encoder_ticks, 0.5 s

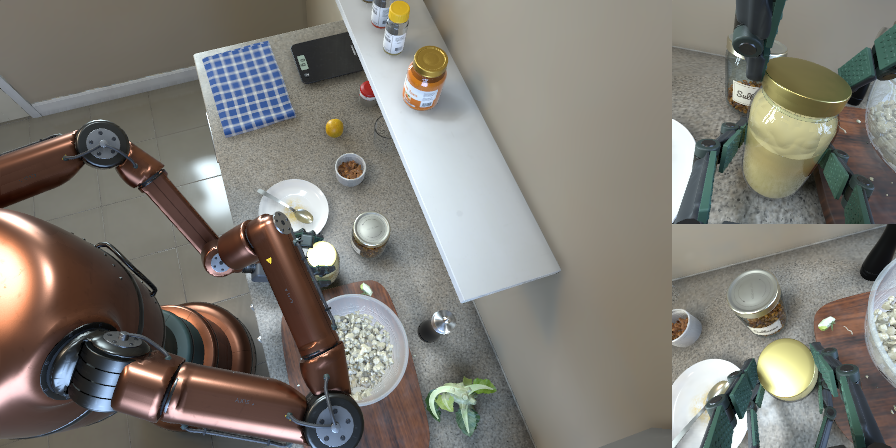R joints 23 77 -13 133 -129 104 87, 442 -416 153, 43 -38 -82, -67 -75 0, 71. L joints 88 -5 -114 83 -10 -45 -58, 442 -415 59, 48 -78 -41, -85 -53 0, 86. Torso joints 483. Camera 177 -589 1156, 32 17 -93, 47 -88 1
2310,2929,1898,3566,585,3227,3035,71,3052,1996,756,2988,1934,1540,1387,86,483

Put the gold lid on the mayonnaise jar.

2311,2930,1895,3566,585,3225,3038,88,3051,1995,755,2988,1934,1537,1387,77,483
